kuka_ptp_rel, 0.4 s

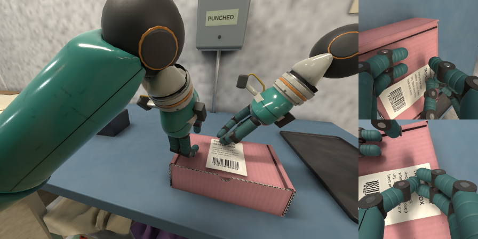R joints 80 50 -74 96 -87 44 -112, 509 -1 89, 12 61 -79, 98 -19 0, 0, tips 0 -6 144, 12 6 146, -12 3 145. L joints 41 20 -32 124 10 -103 -142, 474 71 100, 61 -11 -79, 77 -18 62, 26, tips 0 22 146, 12 -21 147, -12 -21 146. Torso joints 462. Base. Head 16 23. Camera 196 26 265, 88 25 -40, 27 -96 0

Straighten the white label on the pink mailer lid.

R: PTP_REL {A1 -0.81, A2 3.10, A3 -1.57, A4 10.21, A5 -7.80, A6 -1.82, A7 10.38}
R: SET_thumb({thumb_x 0.0, thumb_y 22.2, thumb_z -14.8})
R: SET_index({index_x 0.0, index_y -17.8, index_z -9.8})
R: SET_middle({middle_x 0.0, middle_y -19.1, middle_z -10.5})
L: PTP_REL {A1 -0.39, A2 0.26, A3 -0.19, A4 -0.97, A5 0.05, A6 1.37, A7 -0.04}
L: GRIP(26.8)
